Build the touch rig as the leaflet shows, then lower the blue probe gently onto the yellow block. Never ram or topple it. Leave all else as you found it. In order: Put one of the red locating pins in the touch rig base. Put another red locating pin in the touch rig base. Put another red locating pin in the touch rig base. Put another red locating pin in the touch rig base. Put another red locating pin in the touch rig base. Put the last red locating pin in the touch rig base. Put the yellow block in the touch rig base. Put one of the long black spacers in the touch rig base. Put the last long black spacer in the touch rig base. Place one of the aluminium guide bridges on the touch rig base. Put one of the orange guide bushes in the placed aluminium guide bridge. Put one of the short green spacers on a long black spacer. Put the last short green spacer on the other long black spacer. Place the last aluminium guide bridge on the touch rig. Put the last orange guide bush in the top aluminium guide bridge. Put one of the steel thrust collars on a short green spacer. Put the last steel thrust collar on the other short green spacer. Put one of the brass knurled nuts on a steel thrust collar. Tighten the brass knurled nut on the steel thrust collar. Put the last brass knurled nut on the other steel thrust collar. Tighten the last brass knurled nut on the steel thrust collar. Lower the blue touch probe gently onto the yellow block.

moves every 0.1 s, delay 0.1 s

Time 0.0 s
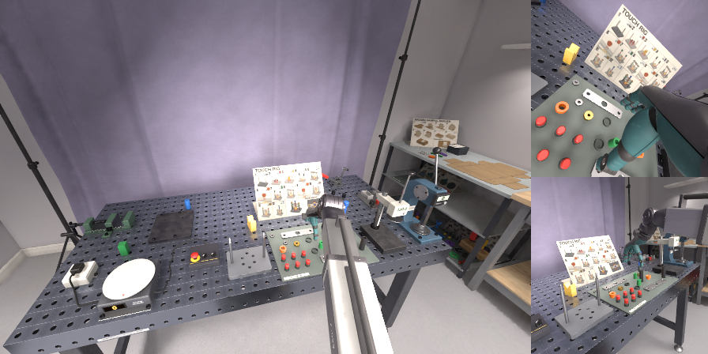C529 R551658428500600501489499599093t515490622i521603619m504605623r487605619l472601598e555612376

hold
R500498501
R500491501e500491500
R501483500e500483500
R501477500e500477500
R500474501e500474500
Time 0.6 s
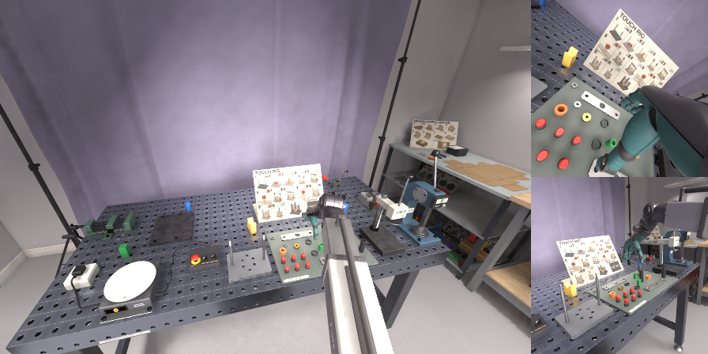C528 R549656431500600501487499599093t515490622i521603619m504605623r487605619l472601598e553611379

R500475501e500475501
R500478501e500478500
R501482500e500482500
R501486500e500485500
R500493501
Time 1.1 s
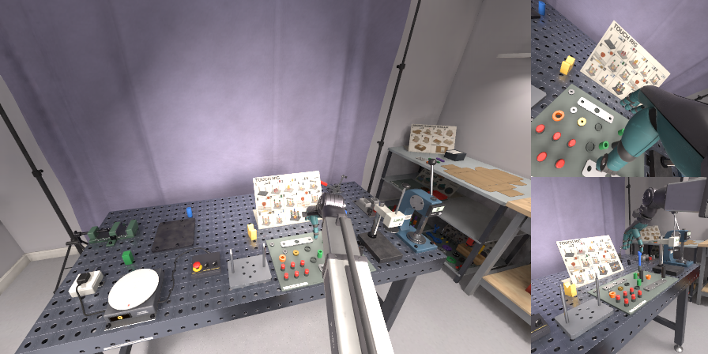C528 R547655429500600501487499599093t515490622i521603619m504605623r487605619l472601598e551609377

hold
hold
hold
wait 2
Ri501500500r500496501
Rm501500500r500473503l501488505
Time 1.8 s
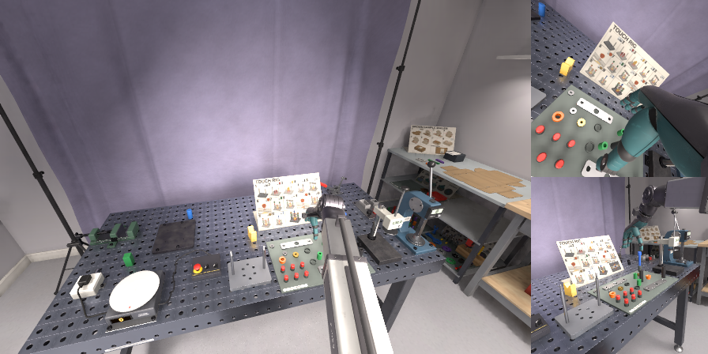C528 R548659428500600501488499599093t515490622i521603619m504605623r487605620l472601598e552613376

Ri502500500m502500500r501445491l504462505
Rm502500500r503437468l508441489
Rr504453457l509445470
Rr503479468l507467469
Rr501495485l504489483
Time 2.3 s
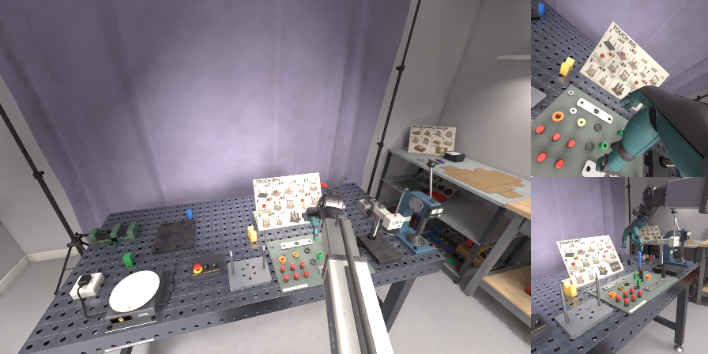C528 R548659428500600501488499599093t515490622i523603619m506605623r491534588l480538585e552613376

Rr500499495l502498495
R500502500t500503500i500498501m500497500r500499497l502499495
R500508497t500506500i500495502m500494500
R499516494t500509500i500492503m500491500
R499523492500501500500t500511500i500490503m500489500l501500499
